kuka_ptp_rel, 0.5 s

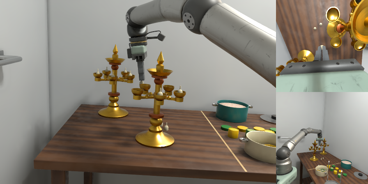R joints -2 58 -31 43 18 89 -58, 702 -124 207, -11 -10 -99, -65 76 0, 3. Torso joints 481. Base. Camera -4 566 376, 71 -67 -23, -68 -73 5

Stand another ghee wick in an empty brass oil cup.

PTP_REL {A1 -13.04, A2 -11.63, A3 -3.72, A4 19.56, A5 -1.25, A6 -4.99, A7 5.22}
GRIP(5.0)
SET_torso({t1 -1.0})
